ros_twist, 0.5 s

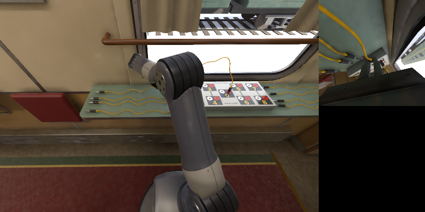R 561 84 55, 7 -76 -65, 96 -12 24, 12. Base. Head 0 50. Camera 19 154 521, 65 0 -76, 0 -100 0

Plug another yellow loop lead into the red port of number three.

twist: {linear: {x: -0.020, y: -0.033, z: 0.058}, angular: {x: 0.32, y: -0.57, z: -0.27}}
gripper: {position: 0.000}
cmd_vel: {linear: {x: 0.000, y: 0.000}, angular: {z: 0.000}}
head: {pan: 0.00, tilt: 0.00}
